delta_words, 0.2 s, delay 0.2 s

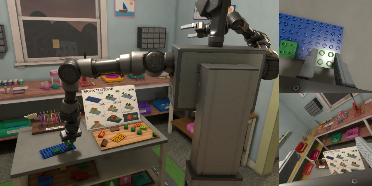R 295 43 1369, -82 16 54, 56 43 71, 110. L -407 686 1104, -31 85 43, 81 -1 59, 30. Base. Camera 738, 1 31 95, 100 -2 0

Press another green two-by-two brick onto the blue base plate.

R right 0 L left 11 down 14 near 2 ccw 1 tipleft 1 close 30 B500500500
